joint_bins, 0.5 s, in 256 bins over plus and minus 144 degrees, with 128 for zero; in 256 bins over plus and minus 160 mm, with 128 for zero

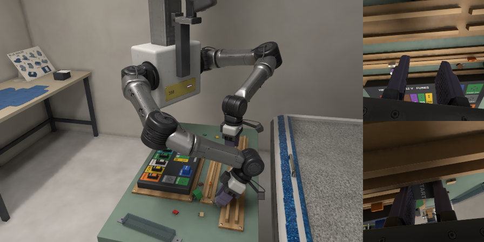R joints 81 29 -106 76 -93 101 10, 540 -253 27, -35 -40 -85, 64 -76 10, 27. L joints 103 3 -114 96 -78 66 103, 450 -76 129, 0 0 -100, 27 -96 0, 39. Torso joints 358. Base. Camera 980 -877 705, -64 63 -44, 71 71 -2

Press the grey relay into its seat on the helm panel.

132 136 131 139 132 127 118 0 128 128 128 128 128 128 128 105 129 128 128 128
